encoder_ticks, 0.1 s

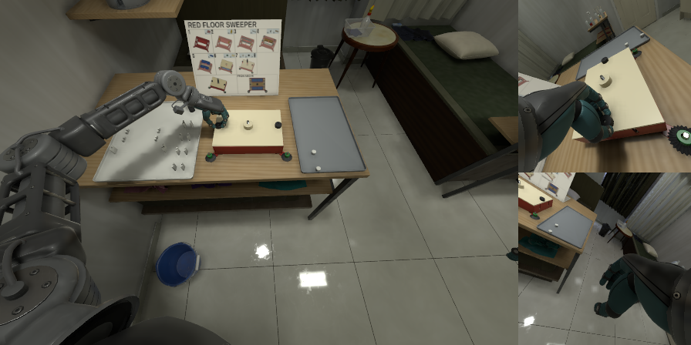R joints 64 97 -50 120 96 -64 8, 451 -408 1076, 0 0 -100, 95 30 0, 36, tips 15 21 124, 24 72 126, 6 72 125, -10 41 66. L joints 59 70 -59 84 102 -59 -38, 582 429 915, 0 0 -100, -74 67 0, 19, tips 15 -30 124, 24 -63 125, 5 -65 125, -10 -42 56. Torso joints 298. Base. Head 29 61. Camera 217 32 1444, 42 23 -88, 49 -87 0
2780,3157,1484,3417,3136,1315,2142,36,15,21,124,24,72,126,6,72,125,-10,41,66,2719,2848,1373,2999,3204,1375,1619,19,15,-30,124,24,-63,125,5,-65,125,-10,-42,56,298,0,0,2048,2380,2746

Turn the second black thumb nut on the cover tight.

2781,3155,1486,3415,3135,1313,2142,36,15,21,124,24,72,126,6,73,125,-10,40,65,2773,2749,1372,2827,3298,1176,1277,4,15,-50,117,22,-53,122,6,-53,121,-10,-42,56,297,0,0,2048,2380,2746
